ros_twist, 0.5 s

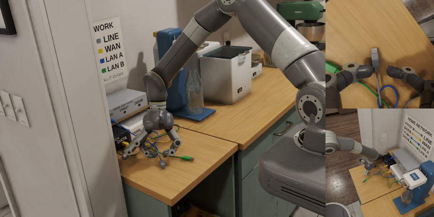R 599 90 36, -14 24 -96, 65 76 10, 23, tips 0 -24 158, 30 125 157, 0 22 160, -30 125 157. Base. Camera -203 773 662, 68 -62 -38, -70 -71 -10

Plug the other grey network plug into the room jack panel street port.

twist: {linear: {x: -0.011, y: -0.001, z: -0.057}, angular: {x: -0.04, y: -0.08, z: -0.12}}
gripper: {position: 0.023}
thumb: {thumb_x: 0.000, thumb_y: 0.000, thumb_z: 0.000}
index: {index_x: 0.000, index_y: 0.000, index_z: 0.000}
middle: {middle_x: 0.000, middle_y: 0.000, middle_z: 0.000}
ring: {ring_x: 0.000, ring_y: 0.000, ring_z: 0.000}
cmd_vel: {linear: {x: 0.000, y: 0.000}, angular: {z: 0.000}}
